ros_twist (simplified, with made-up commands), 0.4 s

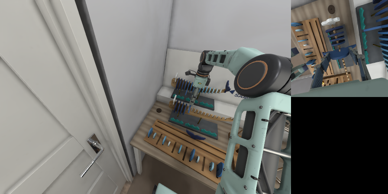R 611 116 240, 0 0 -100, 100 -1 0, 72. Base. Camera -4 173 699, 69 34 -64, 44 -90 0

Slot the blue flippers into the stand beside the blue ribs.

twist: {linear: {x: -0.001, y: 0.000, z: -0.069}, angular: {x: 0.01, y: -0.02, z: -0.02}}
gripper: {position: 0.064}
cmd_vel: {linear: {x: 0.000, y: 0.000}, angular: {z: 0.000}}
